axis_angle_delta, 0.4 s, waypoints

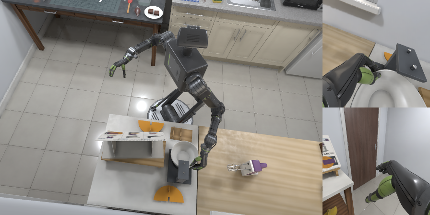R 440 -226 971, 43 60 -67, 89 -14 44, 92, tips 15 -7 124, 21 100 126, 4 100 125, -12 101 122, -28 100 104. L 237 614 901, 75 -9 -66, -2 -99 12, 0, tips 17 -41 124, 21 -53 126, 7 -52 125, -12 -48 121, -28 -49 110. Base. Camera 644 724 2295, -26 -38 -89, -90 44 8

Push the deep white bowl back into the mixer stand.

right position: 0.1 0.0 0.0; rotation: -0.33 0.94 0.02 0.1; gripper: 9.2; thumb: 0.0 0.0 0.0; index: 0.0 0.0 0.0; middle: 0.0 -0.1 0.0; ring: 0.0 0.0 0.0; little: 0.0 0.0 0.1
left position: 2.1 1.8 -0.2; rotation: -0.20 0.11 0.97 5.5; thumb: 0.5 -4.2 -2.7; index: -0.3 2.7 -1.5; middle: -0.2 1.3 -0.6; ring: 0.1 0.6 -0.3; little: 0.0 -0.1 0.0
base: 0.0 0.0 0.0
